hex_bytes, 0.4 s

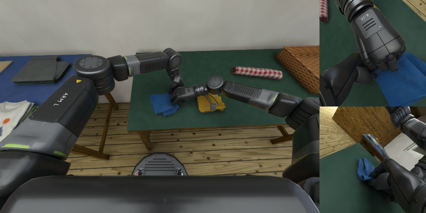R 82 509 332, -41 91 9, -91 -40 -11, 0, tips 14 37 126, 22 51 126, 3 52 126, -13 48 122, -28 49 109. L 69 509 408, -40 91 -6, -91 -40 -12, 0, tips 16 -36 125, 21 -51 126, 3 -49 126, -13 -47 122, -27 -49 109. Base. Head 0 54. Camera 1331, 0 85 52, 100 0 0

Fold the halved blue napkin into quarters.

800800800800800800D1E7CC55F8E781B9F68817FC99C8497F39388137E893F810800800800800800800CE47CEA738D18285E08877EB6538467F86BB8147E76B280F800800800800800
